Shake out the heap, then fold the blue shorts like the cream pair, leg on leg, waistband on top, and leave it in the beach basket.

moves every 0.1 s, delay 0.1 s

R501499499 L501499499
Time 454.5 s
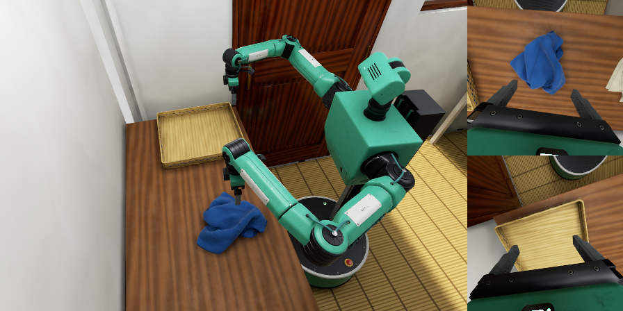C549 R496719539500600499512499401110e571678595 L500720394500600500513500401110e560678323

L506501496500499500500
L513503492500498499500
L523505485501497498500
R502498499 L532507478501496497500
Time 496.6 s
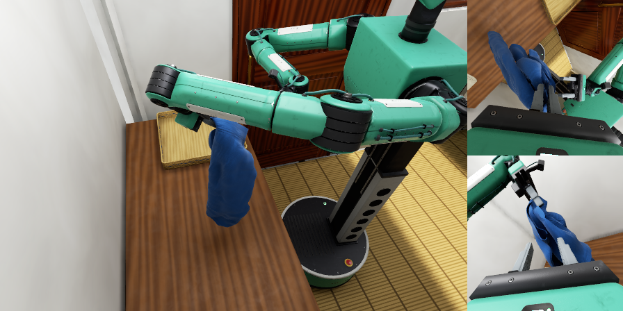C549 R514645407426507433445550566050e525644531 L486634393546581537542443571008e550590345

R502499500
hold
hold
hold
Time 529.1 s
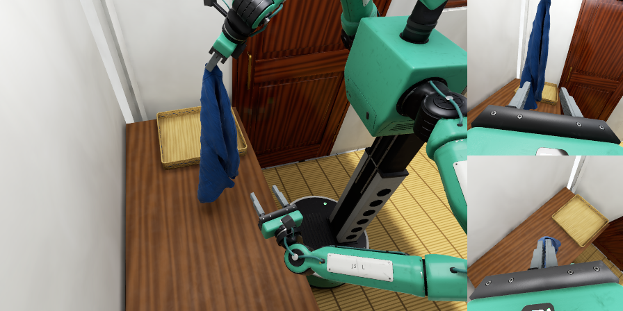C549 R480606420449583522533495594004e572540475 L520671360462500592592500538060e621629287

hold
hold
hold
hold
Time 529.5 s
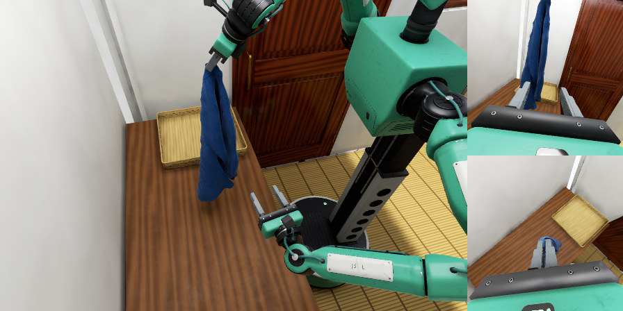C549 R480606420449583522533495594004e572540475 L520671360462500592592500538060e621629287

hold
hold
hold
hold
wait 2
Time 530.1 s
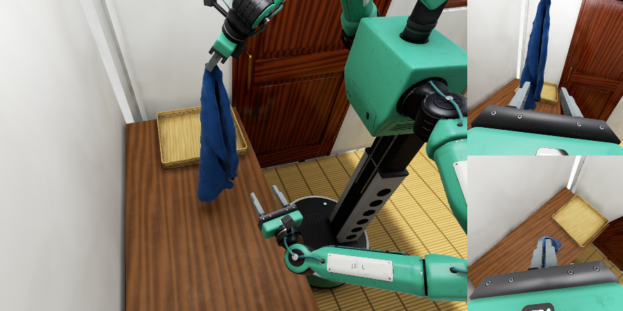C549 R480606420449583522533495594004e572540475 L520671360462500592592500538060e621629287

hold
hold
hold
hold
R502499502498503498500
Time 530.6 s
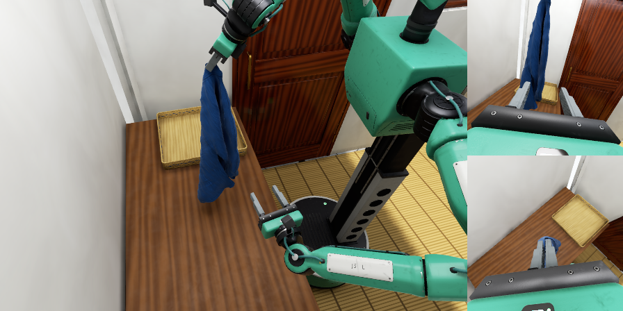C549 R480606420449583522533495594004e572540475 L520671360462500592592500538060e621629287

R503500502496506496500e485507503
R503500502494510494500e478511508
R503500502493512493500e475513509
R504501502492513492500e474515509
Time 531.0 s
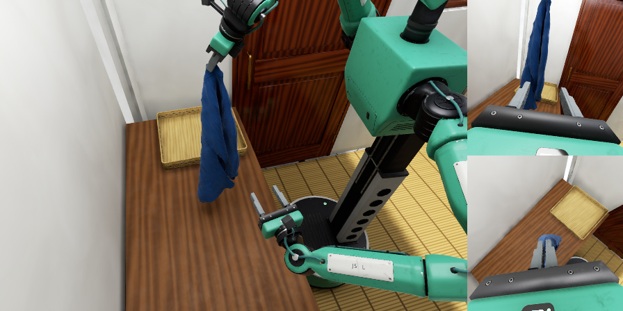C549 R481606420458588521544499590004e566543478 L520671360462500592592500538060e621629287

R505501501492514491500e474516509
R505500501492514491500e474518509
R505500500492514491500e475519509
R504500500491513491500e477518508
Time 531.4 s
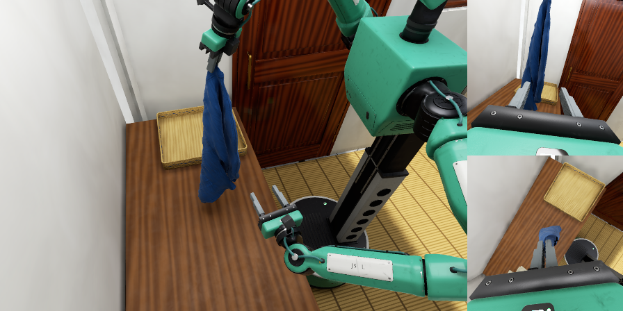C549 R482607420474595517561502579004e556549483 L520671360462500592592500538060e621629287

R504500501491513491500e478518508
R504499501492514491500e479519508
R505500501492514492500e479519508
R504500500492514492500e481519508
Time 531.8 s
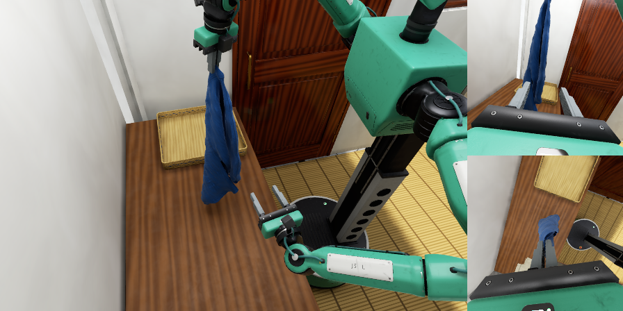C549 R483608419488599510574503567004e550553487 L520671360462500592592500538060e621629287

R504500500491513491500
R504499499490512492500
R504499498488512494500
R504498498487512496500
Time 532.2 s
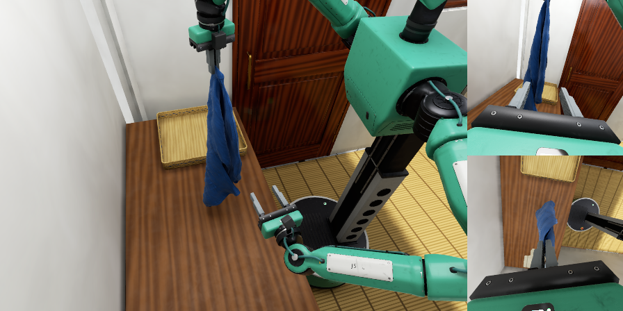C549 R484608418501600495586502550004e544558494 L519671360462500592592500538060e621629287

R503499499486512496500
R503499499486511496500
R502499498486511496500
R502498498486511497500
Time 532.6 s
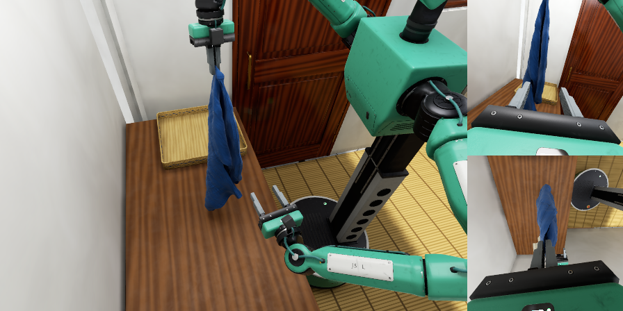C549 R484609417504597476594505535004e542559503 L520671360462500592592500538060e621629287

R501498498486511497500
R502497498486511496500
R502497498485511496500
R502497499485511497500
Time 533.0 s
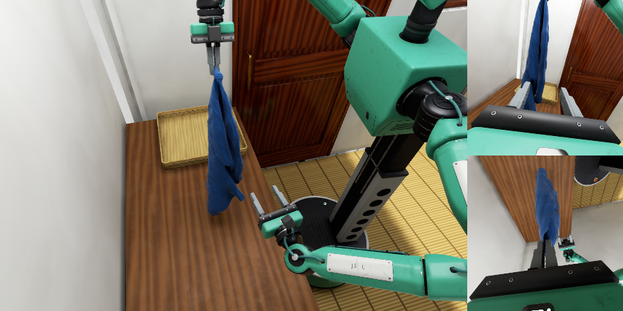C549 R484608415504591459598505520004e541560511 L520671360462500592592500538060e621629287

R501498499486511497500
R501497499486511496500
R501497499486511496500
R501497499488509497500
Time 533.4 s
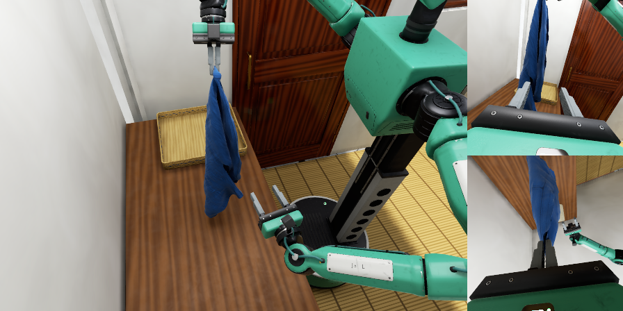C549 R484608414499579439600502502004e541562523 L520671360462500592592500538060e621629287

R501497500492507498500
R501497501495504499500
hold
hold
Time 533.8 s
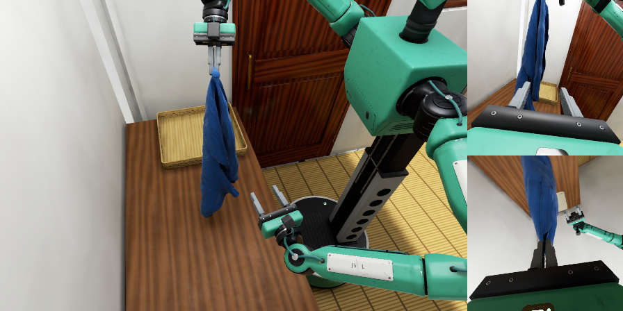C549 R484608414497574433600500495004e541563527 L520671360462500592592500538060e621629287

hold
hold
hold
hold
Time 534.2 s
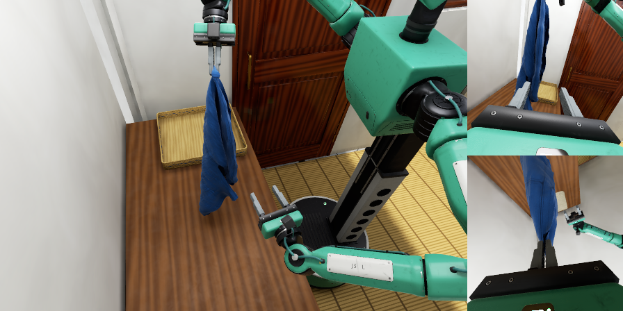C549 R484608414497574433600500495004e541563527 L520671360462500592592500538060e621629287

hold
hold
hold
hold
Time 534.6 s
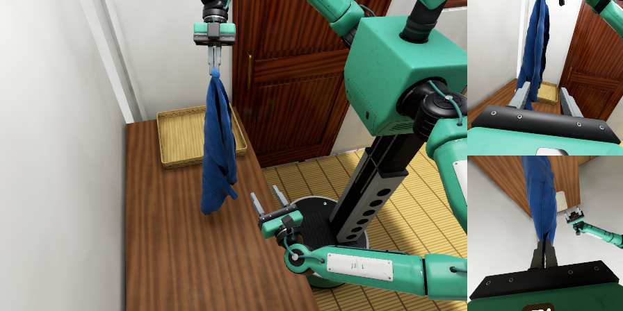C549 R484608414497574433600500495004e541563527 L520671360462500592592500538060e621629287

hold
hold
hold
hold
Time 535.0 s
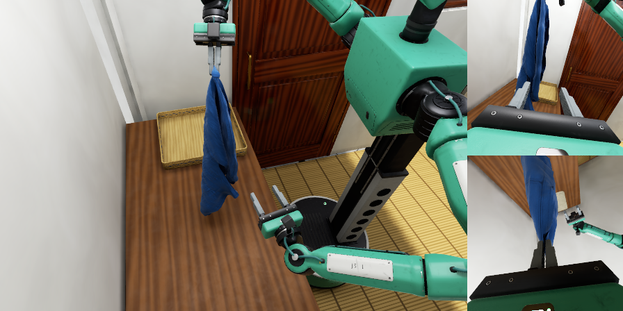C549 R484608414497574433600500495004e541563527 L520671360462500592592500538060e621629287

hold
hold
hold
hold
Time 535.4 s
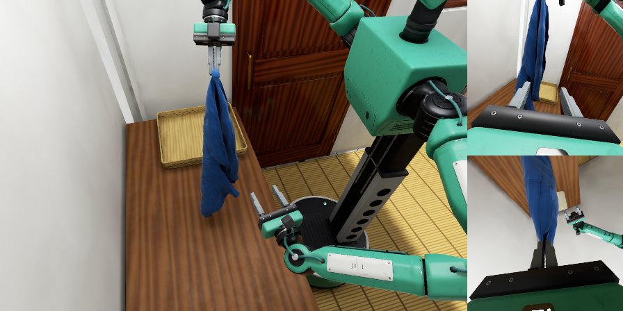C549 R484608414497574433600500495004e541563527 L520671360462500592592500538060e621629287

hold
hold
hold
hold
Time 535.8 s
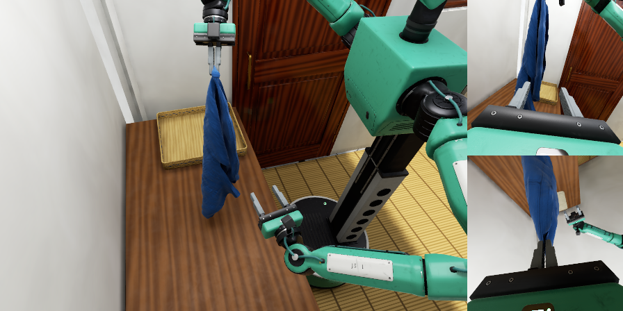C549 R484608414497574433600500495004e541563527 L520671360462500592592500538060e621629287

hold
hold
hold
hold
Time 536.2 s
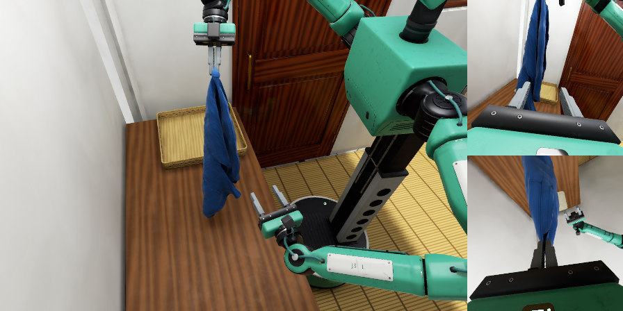C549 R484608414497574433600500495004e541563527 L520671360462500592592500538060e621629287

hold
hold
hold
hold
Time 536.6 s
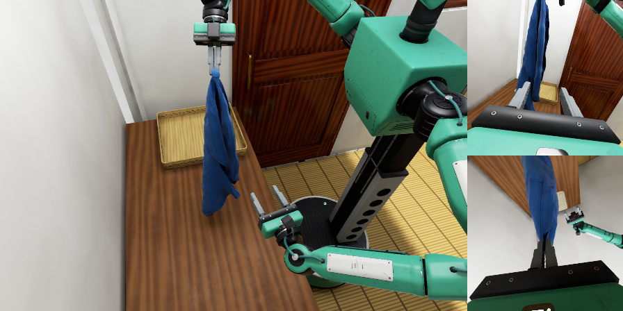C549 R484608414497574433600500495004e541563527 L520671360462500592592500538060e621629287

hold
hold
hold
hold
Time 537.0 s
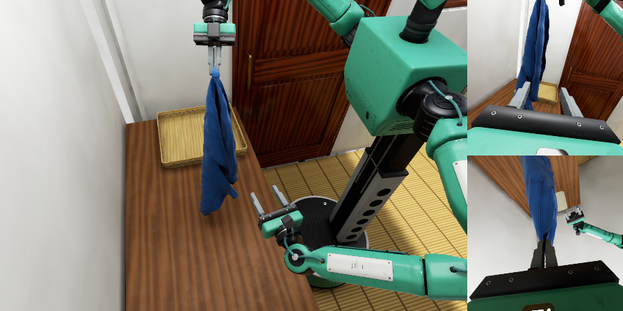C549 R484608414497574433600500495004e541563527 L520671360462500592592500538060e621629287

hold
hold
hold
hold
R499499501500502501500 L500500508500497500500
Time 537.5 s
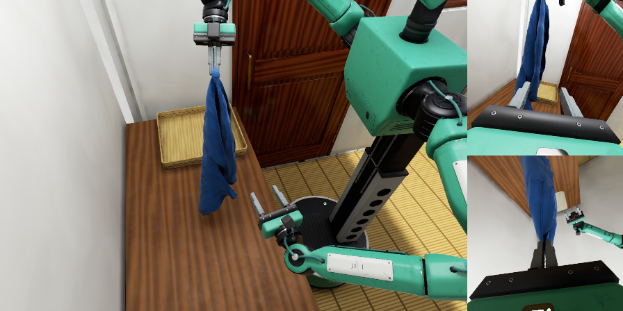C549 R484608414497574433600500495004e541563527 L520671360462500592592500538060e621629287

R497499500500504501500 L499502515500494500500
R494498500499506500500 L498505523500491500500
R492498500499508500500 L496507528500488501500
R490498500500509500500 L495507531500486501500
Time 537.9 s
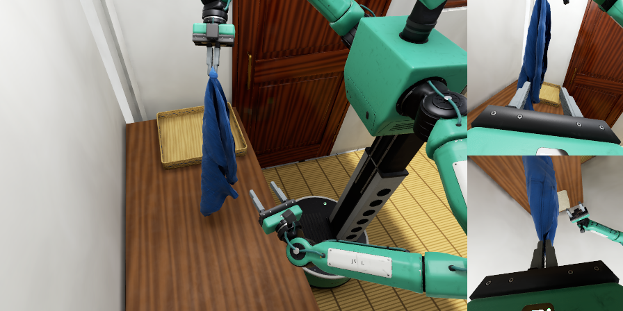C549 R482608413494574433600500490004e541562526 L519673365455500589589500545060e622630287

R490498499500508501500 L495507531500486500500e492512503
R490498499499508501500 L495507530500486500500
R491499499499508500500 L495507529499487500500
R493498500500507500500 L498506522499490499500
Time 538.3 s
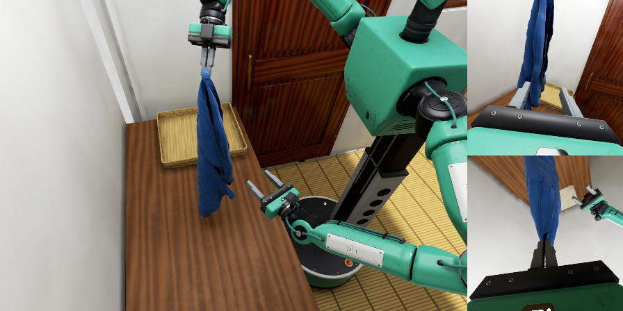C549 R477608412484574435597500477003e543559522 L515676379436499577577500564060e619638289

R496498501500505500500 L500502514500494500500
R499498500 L500501512500496500500e503524505
R499499501499502500500 L500501512500497500500e509535508
R498499501499503500500 L500501509500496500500e514540510
